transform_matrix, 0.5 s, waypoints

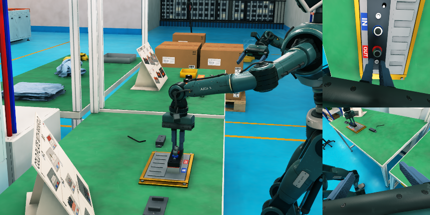R 365 -287 270, 29 77 -57, 94 -35 0, 110. L 441 533 71, 0 -1 -100, 100 5 0, 15. Base. Camera -86 1964 626, 37 -89 -26, -92 -39 2
right matrix: 0.201 0.936 0.289 0.365 0.534 -0.352 0.768 -0.287 0.821 0.000 -0.571 0.270; gripper: 0.110
left matrix: -0.054 0.999 -0.004 0.441 0.999 0.054 -0.006 0.533 -0.006 -0.004 -1.000 0.071; gripper: 0.015
base: 0.000 0.000 0.000

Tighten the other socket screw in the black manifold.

right matrix: 0.202 0.936 0.289 0.365 0.534 -0.352 0.769 -0.287 0.821 -0.001 -0.571 0.270
left matrix: -0.944 0.329 -0.004 0.447 0.329 0.944 -0.004 0.538 0.002 -0.006 -1.000 0.071
